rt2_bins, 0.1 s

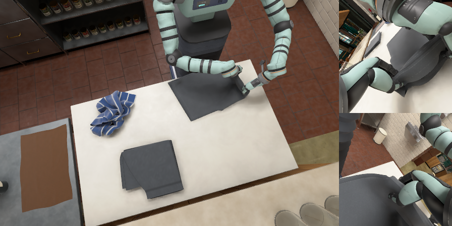R 397 92 900, 0 0 -100, -28 96 0, 4, tips 13 34 102, 18 50 105, 4 51 104. L 514 123 918, 0 0 -100, -29 96 0, 4, tips 14 -32 104, 18 -49 105, 4 -49 105. Base. Camera 850 -356 1943, -28 3 -96, 22 98 -4

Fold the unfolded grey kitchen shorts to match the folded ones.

0 130 121 136 129 128 128 255 128 128 128 128 128 128 128 128 128 131 121 136 129 128 128 255 128 128 128 128 128 128 128 128 128 128 128 128
